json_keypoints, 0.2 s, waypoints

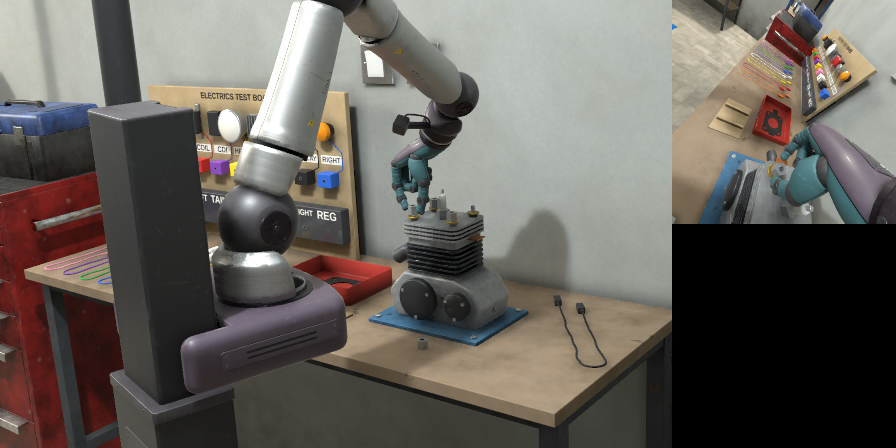R 469 187 1022, 0 0 -100, -6 100 0, 15, tips 15 26 124, 15 68 125, 6 44 74, -10 40 66, -21 39 59. Base. Camera -523 -1169 1451, 50 82 -26, 84 -54 -7
{"arm": {"points": [468.7, 187.7, 1141.9, 470.1, 169.9, 1022.0, 468.2, 204.8, 1021.8], "thumb": [15.0, 26.2, 124.1], "index": [14.7, 68.5, 124.8], "middle": [6.2, 43.8, 73.8], "ring": [-9.6, 40.2, 66.2], "little": [-20.9, 38.8, 59.3]}, "base": [0.0, 0.0, 0.000]}

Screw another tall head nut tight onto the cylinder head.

{"arm": {"points": [469.5, 186.5, 1141.3, 477.1, 175.3, 1021.3, 460.6, 197.0, 1021.3], "thumb": [15.0, 30.2, 124.1], "index": [14.9, 64.4, 124.9], "middle": [6.0, 44.3, 73.8], "ring": [-9.7, 40.2, 66.3], "little": [-20.7, 38.8, 59.4]}, "base": [-0.1, 0.6, 0.000]}
